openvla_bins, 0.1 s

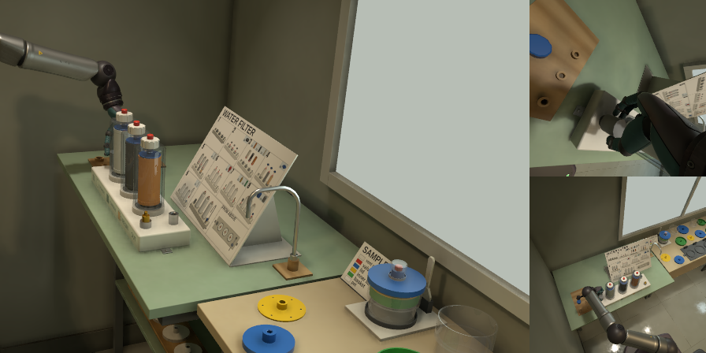R -429 -63 1934, -29 94 -15, 91 32 25, 38, tips 14 19 124, 23 73 125, 6 71 124, -10 40 63, -22 39 57. Base. Camera 744, 8 -93 -35

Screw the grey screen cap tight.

128 128 128 132 87 113 142 128 122 128 128 131 128 128 133 129 128 128 128 129 128 129 128 128 128
